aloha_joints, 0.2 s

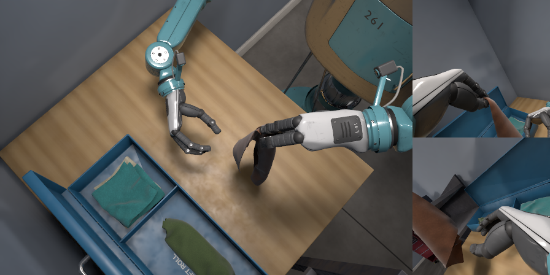R joints 34 39 -36 76 125 -50 1, 506 -141 1010, -27 94 -21, 96 25 -9, 32, tips 15 24 124, 21 70 126, 4 70 125. L joints 70 27 -53 121 35 -63 58, 490 -30 1252, 34 -54 -77, -74 35 -58, 0, tips 13 -40 125, 22 -50 126, 4 -50 126. Torso joints 390. Base. Camera 682 9 1773, -22 -20 -96, -69 72 1
[1.220, 0.470, -0.922, 2.116, 0.615, -1.105, 1.005, 0.00, 0.013, -0.040, 0.125, 0.022, -0.050, 0.126, 0.004, -0.050, 0.126, 0.593, 0.678, -0.636, 1.329, 2.179, -0.881, 0.022, 0.33, 0.015, 0.024, 0.124, 0.021, 0.070, 0.126, 0.004, 0.070, 0.125, 0.390, 0.000, 0.000, 0.000]

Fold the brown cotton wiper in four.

[1.219, 0.478, -0.919, 2.115, 0.636, -1.088, 0.990, 0.00, 0.017, -0.059, 0.118, 0.020, -0.037, 0.120, 0.005, -0.044, 0.122, 0.597, 0.677, -0.638, 1.329, 2.179, -0.889, 0.022, 0.33, 0.015, 0.024, 0.124, 0.021, 0.070, 0.125, 0.004, 0.070, 0.125, 0.390, 0.000, 0.000, 0.000]
